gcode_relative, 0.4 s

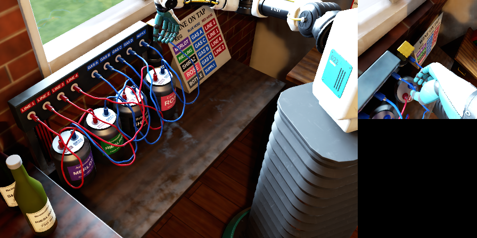R 372 -608 332, 41 23 -88, -73 -50 -46, 23, tips 15 28 124, 21 66 125, 4 66 125, -12 66 121, -28 68 110. Base. Camera 739 592 1187, -24 -65 -72, -94 35 1

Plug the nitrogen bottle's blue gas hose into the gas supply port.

G91 G1 X0.9 Y1.9 Z1.5 A0.3 B0.2 C0.0 S23.4
M100 (base) -33.0 55.0 0.0
